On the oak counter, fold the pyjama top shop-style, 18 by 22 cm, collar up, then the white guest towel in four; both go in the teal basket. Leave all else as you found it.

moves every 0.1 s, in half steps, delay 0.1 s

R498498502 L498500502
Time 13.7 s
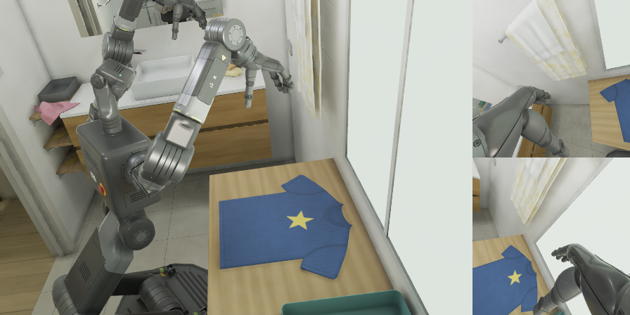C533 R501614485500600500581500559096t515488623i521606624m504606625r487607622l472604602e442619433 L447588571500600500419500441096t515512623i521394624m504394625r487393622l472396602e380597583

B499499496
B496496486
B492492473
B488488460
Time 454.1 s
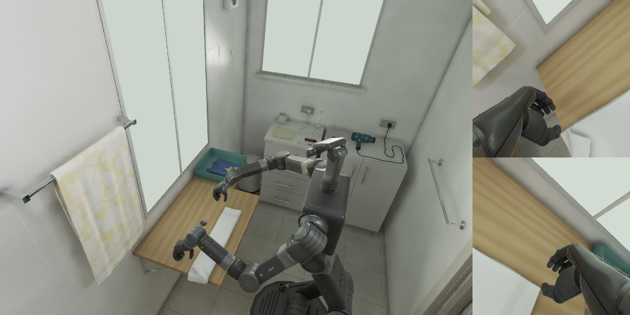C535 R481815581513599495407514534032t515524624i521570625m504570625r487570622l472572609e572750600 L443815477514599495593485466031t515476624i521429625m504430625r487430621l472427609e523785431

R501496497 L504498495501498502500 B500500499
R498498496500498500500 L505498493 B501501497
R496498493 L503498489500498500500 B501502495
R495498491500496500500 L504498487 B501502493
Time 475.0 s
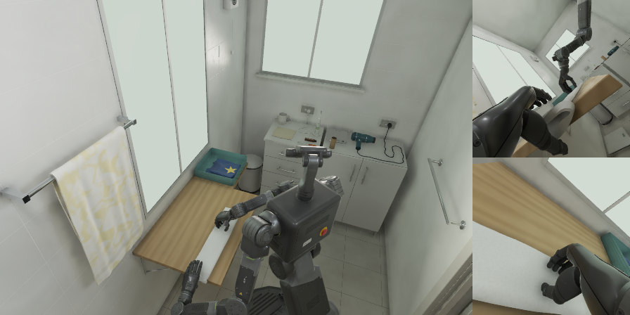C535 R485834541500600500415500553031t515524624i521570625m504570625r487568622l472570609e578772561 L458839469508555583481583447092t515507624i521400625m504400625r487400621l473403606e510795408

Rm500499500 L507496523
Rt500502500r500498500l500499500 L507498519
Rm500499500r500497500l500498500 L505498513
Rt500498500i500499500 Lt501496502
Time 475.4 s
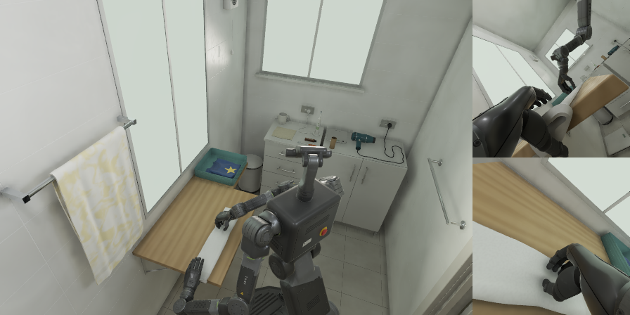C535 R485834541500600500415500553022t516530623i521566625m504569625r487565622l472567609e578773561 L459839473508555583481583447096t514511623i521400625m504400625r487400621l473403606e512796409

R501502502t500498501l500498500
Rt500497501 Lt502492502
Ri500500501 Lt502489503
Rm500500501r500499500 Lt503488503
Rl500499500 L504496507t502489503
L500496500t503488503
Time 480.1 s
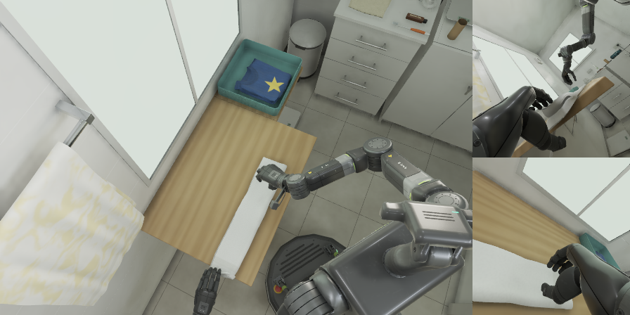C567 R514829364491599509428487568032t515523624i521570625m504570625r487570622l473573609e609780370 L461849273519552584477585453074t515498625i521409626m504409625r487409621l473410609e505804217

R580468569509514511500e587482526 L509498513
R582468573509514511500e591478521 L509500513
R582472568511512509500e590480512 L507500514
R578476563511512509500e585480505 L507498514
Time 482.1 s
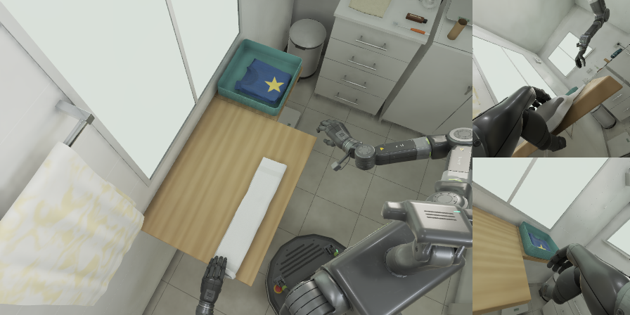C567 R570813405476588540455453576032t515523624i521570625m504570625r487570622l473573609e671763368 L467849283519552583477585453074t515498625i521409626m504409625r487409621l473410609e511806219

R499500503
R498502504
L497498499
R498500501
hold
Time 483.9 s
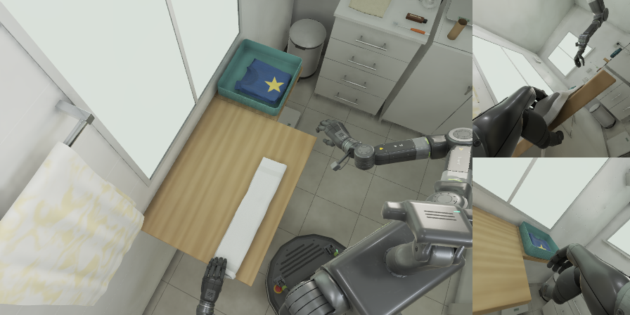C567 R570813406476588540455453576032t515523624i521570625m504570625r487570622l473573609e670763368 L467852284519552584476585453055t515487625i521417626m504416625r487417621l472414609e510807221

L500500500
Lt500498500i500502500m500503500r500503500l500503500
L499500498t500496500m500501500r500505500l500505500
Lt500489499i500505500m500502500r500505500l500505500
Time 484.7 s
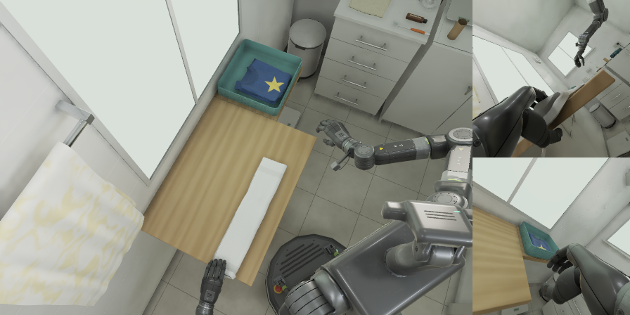C567 R570813406476588540455453576032t515523624i521570625m504570625r487570622l473573609e670763368 L466852283519552583476585453045t515481624i521422625m504421625r487423621l472421609e509807221

L496496493t500502500m500504500r500502500
L497496492t500497500i500502500m500501500r500504500l500504500
L497496495t501486498i500506499m500502500r500504500l500504500
L497496495t501480496i500510498m500504499
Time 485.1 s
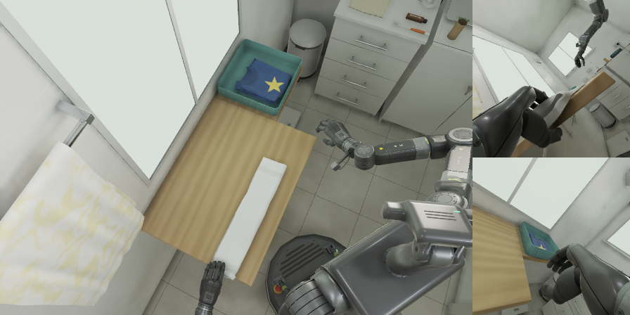C567 R570813406476588540455453576032t515523624i521570625m504570625r487570622l473573609e670763368 L465852281519552583477585453041t515481624i521426626m504425625r487426621l472424609e509806220

L497494495t502476494i500513498m500506499r500503500l500502500
L499492498t501484496i500508498r500503500l500503500
L500492500t501494499i500504499r500504500l500504500
L501494502t501501501i500501500m500501501r500504500l500505500
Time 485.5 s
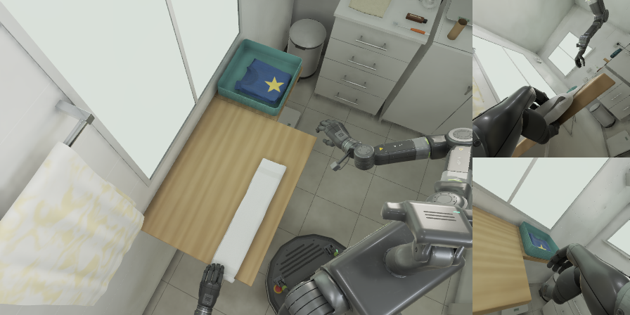C567 R570813405476588540454453576032t515523624i521570625m504570625r487570622l473573609e670763368 L465851280519552583477585452020t515467622i521433625m504430624r487431621l472428609e509806219

L499494503
L498494501i500501501r500502500
L499494498t500499500i500502500m500501500r500502500l501502500
L499494498m500502500r500502500
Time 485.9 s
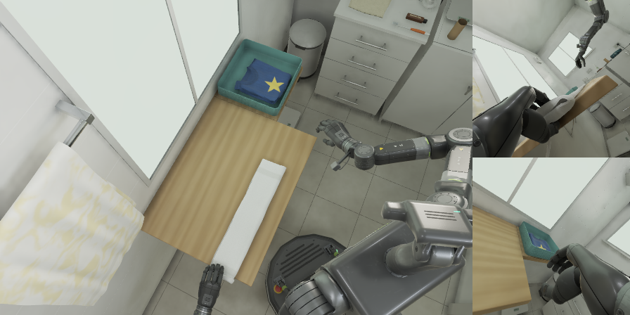C567 R570813406476588540455453576032t515523624i521570625m504570625r487570622l473573609e670763368 L464850280519552583477585453021t516468623i521434625m504431625r487435621l472433609e509806219

L499494498t500497500i500503500r500502500l500502500
L499494498t500496499m500502499
Lt500495499i500503500m500502500r500502500l500502500
L499496498t500494499i500504499m500503500r500502500e499496491
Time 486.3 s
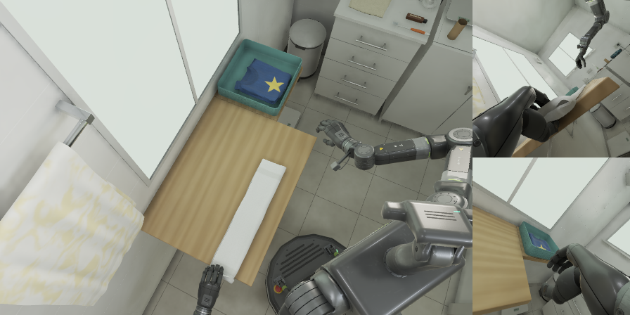C567 R570813406476588540455453576032t515523624i521570625m504570625r487570622l473573609e670763368 L464849279519552583477585453015t516465623i521437625m504433625r487437621l472435609e509805218

Lt501494499i500504499m500503500l500502500
L500496500t501494498i500505498m500503499r500502500l500502500
L498496501t501494498i500505499m500503499r500502500l500502500
Lt500497499i500504499r500502500l500502500
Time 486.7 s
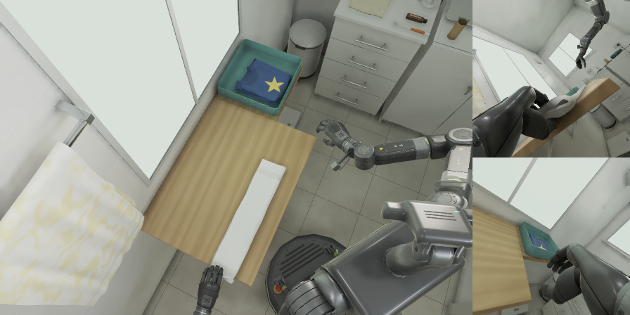C567 R570813405476588540455453576032t515523624i521570625m504570625r487570622l473573609e670763368 L464848279519552583476585453006t516459622i521440624m504436624r487439621l472437609e509805217

Lt500499500i500503500
Lt500497499i500504499r500501500
Lt500495499i500505499m500502500r500501500l500501500
Lt500494498
Lt500493498i499506498m500503500r500501500
Lr500502500l500501500
hold
Lm500503499l500501500
Lt501493498i500507498
Lr500501500
Lt500494498i500506498l500501500
Lt500499500i500504499m500501500
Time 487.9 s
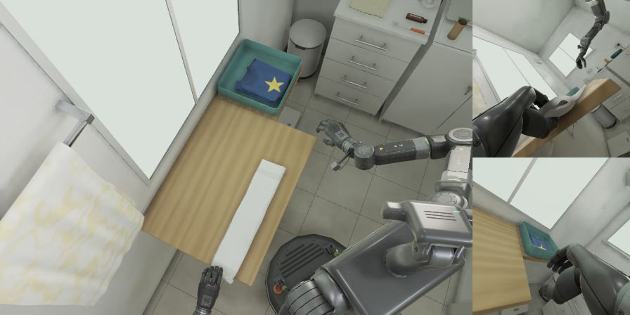C567 R570813405476588540455453576032t515523624i521570625m504570625r487570622l473573609e670763368 L464848279519552583477585453004t516459622i521440625m504440625r487444622l472441609e509805217

L501498502498500501500r500501500
L504490509495500503500t500498500
L507480517492500506500t500497499i500505499l501501500
L511472524492500506500t500497499i500503499r500501500
L513466530492500506500t500493498i500502500m500501500
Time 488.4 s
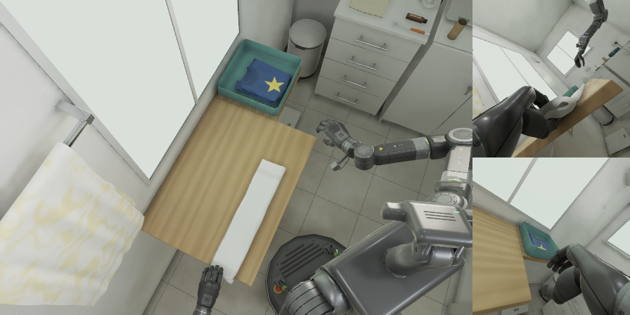C567 R570813405476588540454453576032t515523624i521570625m504570625r487570622l473573609e670763368 L464846279518555582475583450007t516464624i521443625m504440625r487444622l472442609e511805215

R501502504500500500500 L515462533492500506500r500501500l500501500
L514458536492500506500m500501500
L516458538492500506500t501483496i500501500m500501500r500501500
L513458527491500504500i500503499l500501500
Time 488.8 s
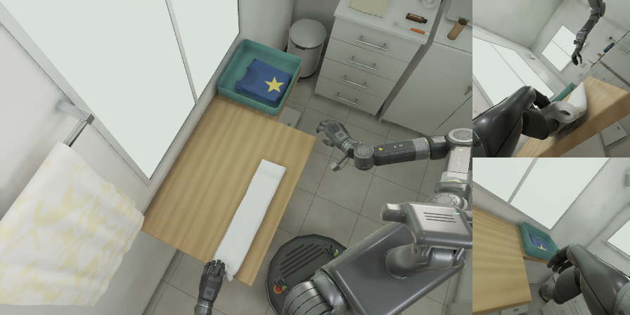C567 R570813405476588540455453576032t515523624i521570625m504570625r487570622l473573609e670763368 L467840284515562577471577444006t515463624i521444625m504441625r487445622l473444609e516804211

L514458524491500504500t501491497m500502499
L513456527491498504500t501490497i500505498m500503499
L514456532489498505500t501489496e503488479
L515456533487500506500t501488496i499506498
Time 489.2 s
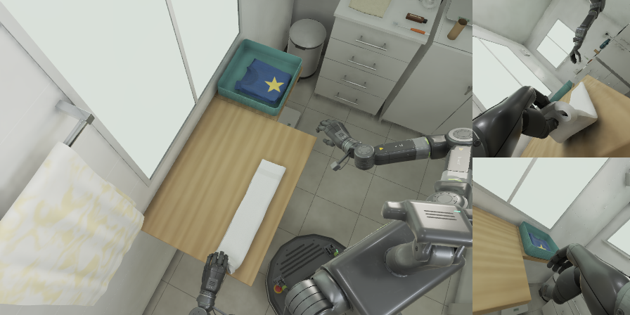C567 R570813406476588540455453576032t515523624i521570625m504570625r487570622l473573609e670763368 L470831290513568572469572438005t515462624i521443625m504441625r487446622l473445609e519802208

L516456535488500508500t501487496i499507498m500503499
L518454538490500507500t501487495
L519454540487500506500r500501500
L519454540487500506500t501486495m500503499l500501500
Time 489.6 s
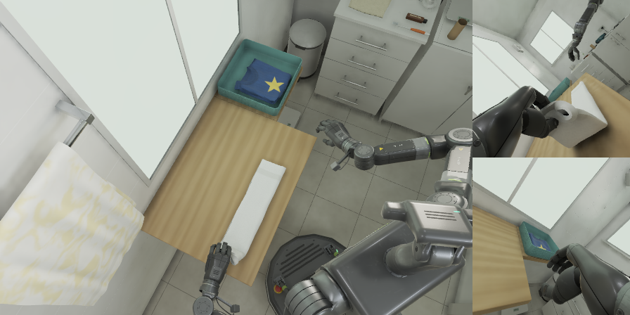C567 R570813406476588540454453576032t515523624i521570625m504570625r487570622l473573609e670763368 L473823297509574566466565432004t515461624i521443625m504442625r487446622l473445609e518800204

L519452543487500506500
L520452544487500506500
L520452544486500507500
L523452545486500507500
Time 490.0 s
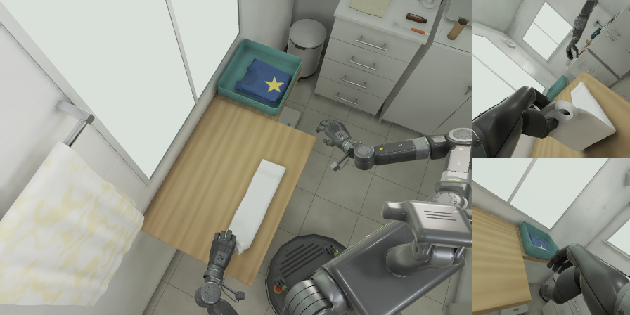C567 R570813406476588540455453576032t515523624i521570625m504570625r487570622l473573609e670763368 L477813305506581558463556426004t515462624i521443625m504442625r487447622l472445609e511798203

L522452548486500507500i500508497
L522456548486500507500m500503499
L523460549484500508500t502484494
L526464553484500508500
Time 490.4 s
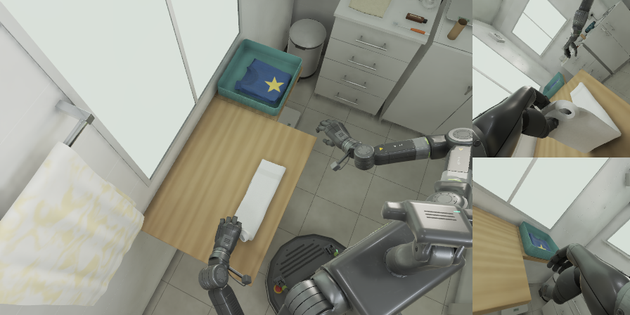C567 R570813406476588540455453576032t515523624i521570625m504570625r487570622l473573609e670763368 L482804314501587549460545420004t515462624i521444625m504442625r487447622l472446609e499795206

L527468554484500508500
L528470556483500507500t502481493i499510497m501504499e439498577
L527474554481498508500t502478491i499511496m501505498e445500587
L526478557482498509500t503475489i499513495m500506498e451500595
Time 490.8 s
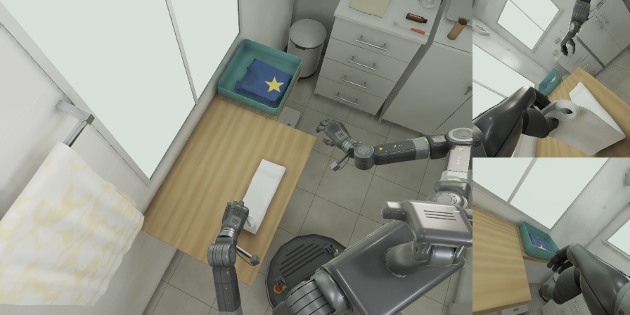C567 R570813406476588540454453576032t515523624i521570625m504570625r487570622l473573609e670763368 L487798325496592538457533416003t515462624i521444625m504443625r487447622l472446609e485794219

L527488554482500509500t503472487i499515494m500507497r500501500e462500598
L527496554482500509500t504469484i499516493m500507497
L526506553481500508500l500501500
L526512550481500508500
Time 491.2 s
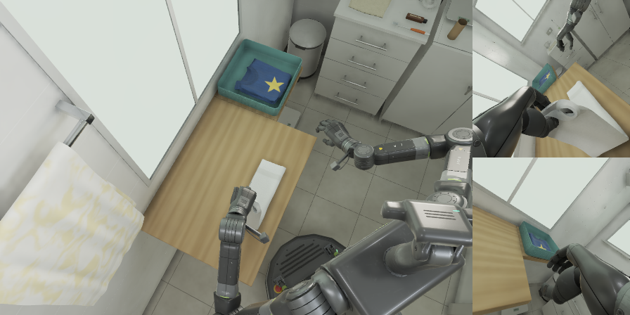C567 R570813406476588540454453576032t515523624i521570625m504570625r487570622l473573609e670763368 L492795336489596525456518412003t516461624i521444625m504444624r487448622l472446609e477794239

L524516547482500509500i499516493
L523518545482500509500m501507497
L521518542484500508500
L520518537486500507500
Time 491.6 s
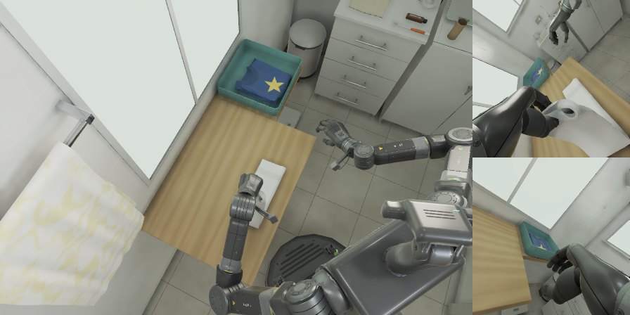C567 R570813406476588540454453576032t515523624i521570625m504570625r487570622l473573609e670763368 L497799346482598511456502410002t516461624i522444625m504444624r487448622l472446609e477794257

L518520534487500506500
L517522532487500506500t502475489i497512495m500505498
L514520529490500507500t500483494i498508498m499503500
L515520526492500506500t500485495i498507498
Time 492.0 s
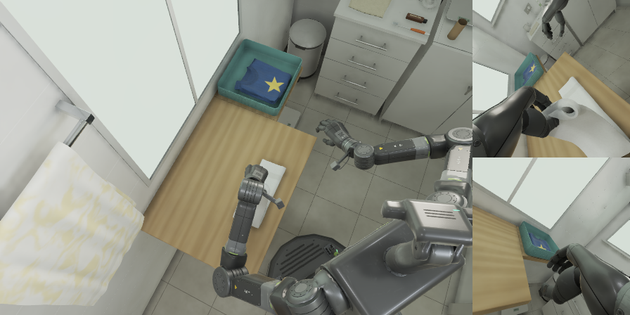C567 R570813406476588540454453576032t515523624i521570625m504570625r487570622l473573609e670763368 L501804353477597501456491411002t516462624i522444625m505444624r487448622l472446609e479793269

L513520523491500504500
L511518519492500503500t501484494i499509497r500501500l500501500
L505510511495500503500
hold
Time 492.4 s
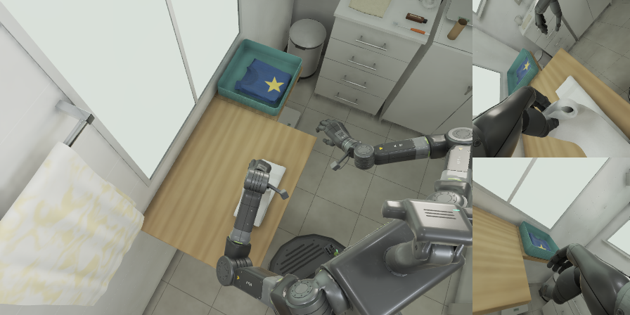C567 R570813406476588540455453576032t515523624i521570625m504570625r487570622l473573609e670763368 L504808358474596495456483412003t515462625i521444625m504444625r487448622l472447609e482793276

hold
hold
hold
hold
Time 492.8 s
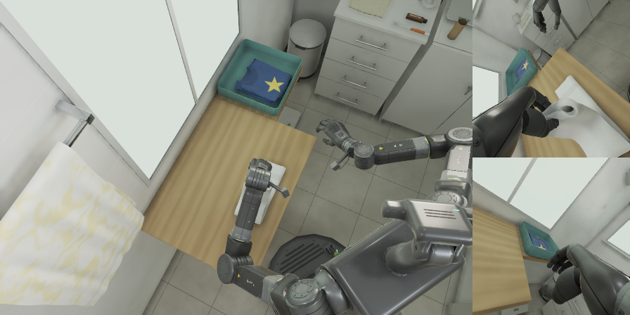C567 R570813406476588540454453576032t515523624i521570625m504570625r487570622l473573609e670763368 L504809359473596494456482412003t515462625i521444625m504444625r487449622l472447609e482793277

L499498496
hold
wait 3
L503494498
L505488497
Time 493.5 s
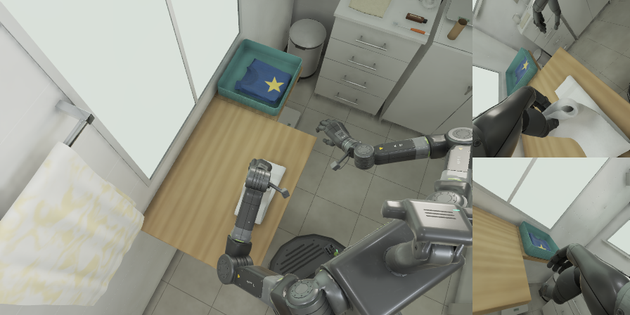C567 R570813406476588540454453576032t515523624i521570625m504570625r487570622l473573609e670763368 L504809359473596494456482412003t515462625i521444625m504444625r487449622l472447609e482793277

L506482498
L506480498
L507480500502502499500
L507480500
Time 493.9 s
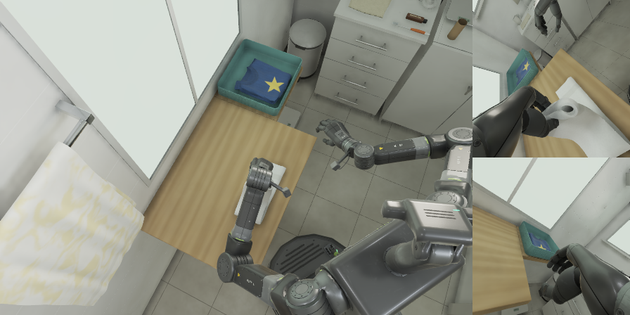C567 R570813406476588540454453576032t515523624i521570625m504570625r487570622l473573609e670763368 L505806359473596494456482412003t515462625i521444625m504444625r487449622l472447609e482792278

L506482498
L503484498
L503490498
L501496497
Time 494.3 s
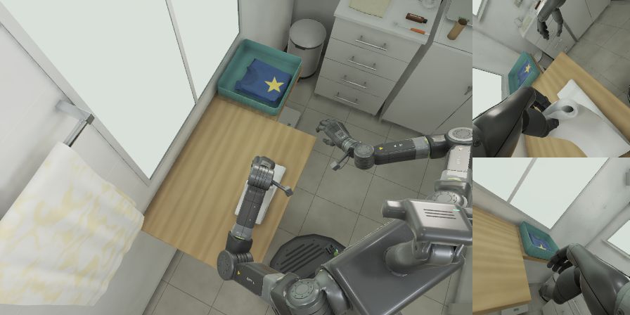C567 R570813406476588540454453576032t515523624i521570625m504570625r487570622l473573609e670763368 L507803359474596495456483412003t515462625i521444625m504444625r487449622l472447609e482791280

hold
hold
hold
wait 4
L503506505497500499500
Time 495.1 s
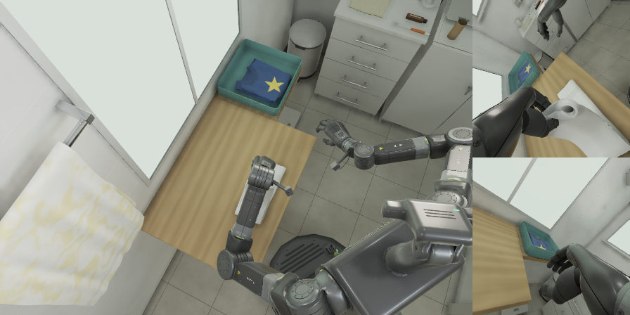C567 R570813406476588540454453576032t515523624i521570625m504570625r487570622l473573609e670763368 L507802359474596495456483412003t515462625i521444625m504444625r487449622l472447609e482791280

L505514511494500502500
L507518517493500504500
L508522519493500504500
L509524521492500503500
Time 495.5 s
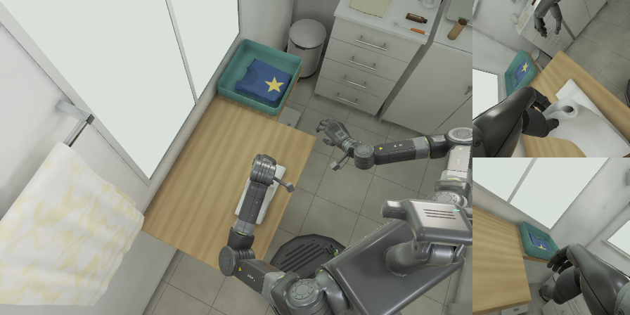C567 R570813406476588540454453576032t515523624i521570625m504570625r487570622l473573609e670763368 L508806362472596491456479413003t515462625i521444625m504444625r487449622l472447609e484791283

L509528521492500503500
L511530524493500504500
L511532524492500506500
L512534525490500507500
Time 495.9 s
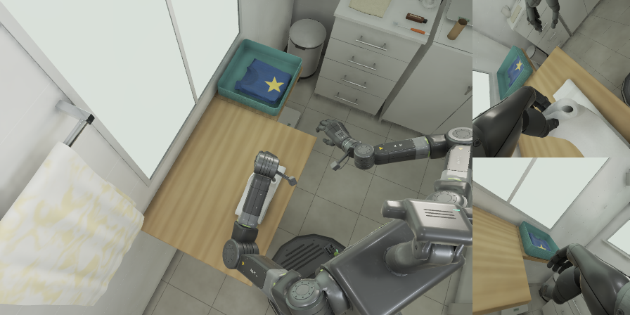C567 R570813406476588540454453576032t515523624i521570625m504570625r487570622l473573609e670763368 L510812367469594485457472414003t515462625i521444625m504444625r487449622l472447609e487790287

L514536524489500505500e516490528
L514538524489500505500t502482493m501504498e508482530
L511538524489500505500e512484528
L510540522490500507500t502478492i500511496m501505498
